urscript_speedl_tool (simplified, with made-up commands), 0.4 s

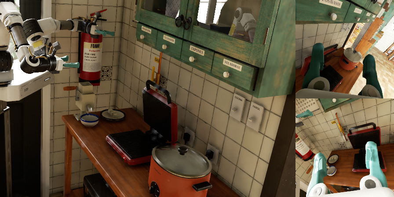R -290 426 1497, 70 7 71, 70 9 -70, 72. L -171 357 1874, 90 7 -43, -42 -14 -90, 72. Camera 959, 4 35 94, 99 -11 0

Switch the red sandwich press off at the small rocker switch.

right: speedl(in_tool([-0.072, 0.006, 0.005, 0.00, 0.00, 0.00]), a=5)
right: rq_move(0)
left: speedl(in_tool([-0.072, -0.010, 0.005, 0.00, 0.00, 0.00]), a=5)
left: rq_move(0)
